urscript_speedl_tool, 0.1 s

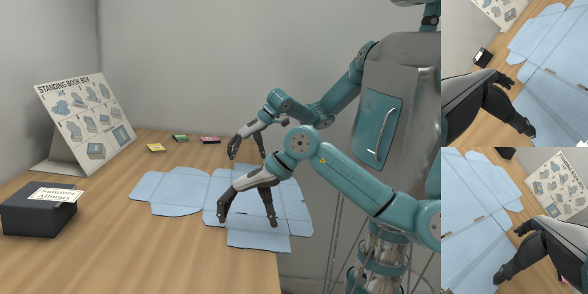R 127 389 1082, 6 100 6, -99 7 -10, 96, tips 15 -12 123, 22 103 125, 5 104 126. L 95 388 655, 5 100 -7, 97 -7 -24, 96, tips 15 12 123, 22 -105 124, 4 -104 126. Base. Camera 439, 3 32 95, 100 -8 0

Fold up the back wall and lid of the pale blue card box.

speedl(in_tool([-0.007, -0.002, -0.045, 0.00, 0.00, 0.00]), a=5) # right
rq_move(0) # right
set_thumb([0.000, 0.000, 0.000]) # right
set_index([0.000, 0.000, 0.000]) # right
set_middle([0.000, 0.000, 0.000]) # right
speedl(in_tool([-0.003, -0.004, -0.038, 0.00, 0.00, 0.00]), a=5) # left
rq_move(0) # left
set_thumb([0.000, 0.000, 0.000]) # left
set_index([0.000, 0.000, 0.000]) # left
set_middle([0.000, 0.000, 0.000]) # left
set_base([0.000, 0.000, 0.00])
